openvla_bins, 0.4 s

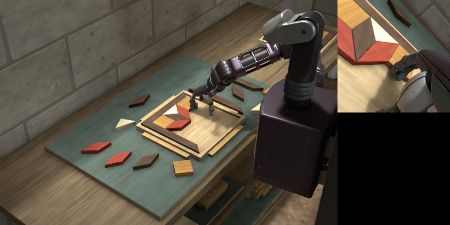R 119 -10 1778, 8 83 55, -78 -30 56, 59, tips 13 3 104, 20 76 105, 5 73 105, -9 34 55, -18 33 50. Base. Camera 1924, -1 -80 -60

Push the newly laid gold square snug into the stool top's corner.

131 128 125 128 128 128 193 128 128 128 128 128 128 128 130 128 128 128 128 128 128 128 128 128 128
